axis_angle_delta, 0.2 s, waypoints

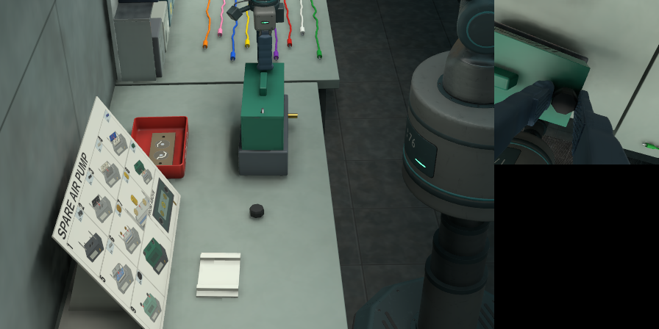R 442 -266 177, 0 0 -100, -27 -96 0, 31. Camera 965 1348 1146, -22 -77 -60, -95 30 -2

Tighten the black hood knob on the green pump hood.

position: 0.2 0.1 0.1; rotation: 0.37 0.17 0.91 0.8; gripper: 3.8
